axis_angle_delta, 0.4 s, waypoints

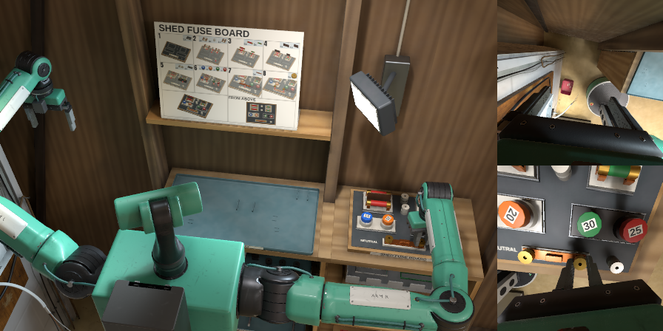R 436 -656 52, 1 0 -100, 28 -96 0, 22. L 499 477 342, 0 0 -100, 0 -100 0, 110. Base. Camera -673 -312 1387, 71 12 -69, 15 -99 -2

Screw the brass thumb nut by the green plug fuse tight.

right rotation: 0.13 0.14 0.98 0.3; gripper: 3.2
left position: 0.0 0.0 0.0; rotation: -0.16 -0.99 0.02 0.1
base: 0.0 0.0 0.0
